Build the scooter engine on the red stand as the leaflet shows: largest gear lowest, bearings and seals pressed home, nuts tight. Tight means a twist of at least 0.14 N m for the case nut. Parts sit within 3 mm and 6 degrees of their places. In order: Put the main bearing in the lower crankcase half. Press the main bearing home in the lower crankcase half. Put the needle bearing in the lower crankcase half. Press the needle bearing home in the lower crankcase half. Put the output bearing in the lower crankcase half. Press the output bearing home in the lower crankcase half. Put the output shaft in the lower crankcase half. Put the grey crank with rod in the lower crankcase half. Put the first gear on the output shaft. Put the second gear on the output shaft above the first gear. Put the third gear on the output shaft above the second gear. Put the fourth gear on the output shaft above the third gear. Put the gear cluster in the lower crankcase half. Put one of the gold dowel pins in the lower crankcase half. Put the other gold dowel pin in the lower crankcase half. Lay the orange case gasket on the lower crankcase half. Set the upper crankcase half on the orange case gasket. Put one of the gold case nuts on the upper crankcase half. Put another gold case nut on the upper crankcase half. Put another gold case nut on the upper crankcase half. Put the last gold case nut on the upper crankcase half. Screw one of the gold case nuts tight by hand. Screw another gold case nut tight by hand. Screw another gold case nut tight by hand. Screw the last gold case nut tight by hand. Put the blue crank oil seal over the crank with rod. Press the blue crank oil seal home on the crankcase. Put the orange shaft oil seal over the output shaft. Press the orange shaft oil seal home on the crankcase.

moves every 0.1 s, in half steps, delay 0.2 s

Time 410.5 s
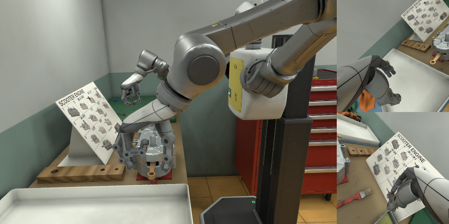C517 R458569522501600500417501444000t518539622i519562624m507548570r489545562e503550616 L489555361500600500596500474058t513486634i526412635m507412635r489456571e593475371

R548498412498462499500e472494447
R555498413498462499500
R561496412497460500500
R565498410498460499500
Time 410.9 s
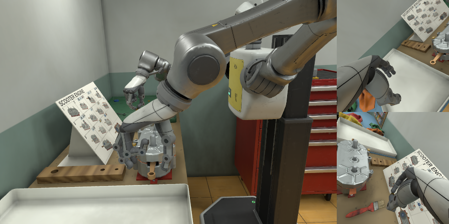C517 R467569503501600501436501423000t518539622i519562624m507548570r489545562e497549604 L489555360500600500596500474058t513486634i526412635m507412635r489456571e593475371

R569498412498462499500
R569498412497462497500
R568498413497462497500
R564498418498462499500
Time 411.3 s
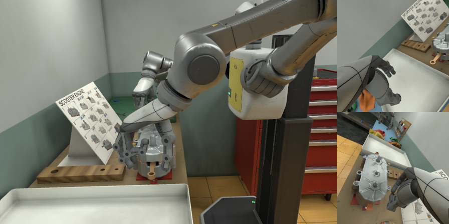C517 R480569483502600501460501408000t518539622i519562624m507548570r489545562e492548590 L489555360500600500596500474058t513486634i526412635m507412635r489456571e593475371

R550498437497462500500
R535498456497462500500
R527500465498462499500
R528502461498464499500
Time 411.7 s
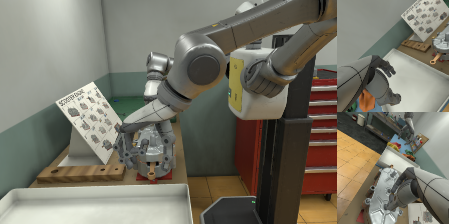C517 R490569470502600501484501401000t518539622i519562624m507548570r489545562e490547579 L489555360500600500596500474058t513486634i526412635m507412635r489456571e593475371

R537506439498470499500
R544510419498478499500
R539516415498482499500
R530518426500484500500
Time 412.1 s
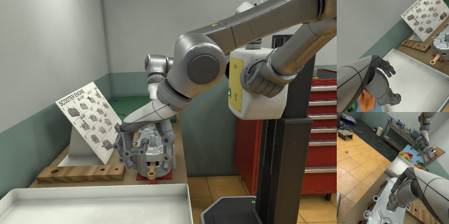C517 R498570456503600501510501400000t518539622i519562624m507548570r489545562e489546564 L489555361500600500596500474058t513486634i526412635m507412635r489456571e593475371

R520518440499488502500
R512518452497490500500
R505514467497492500500
R503510479497494500500
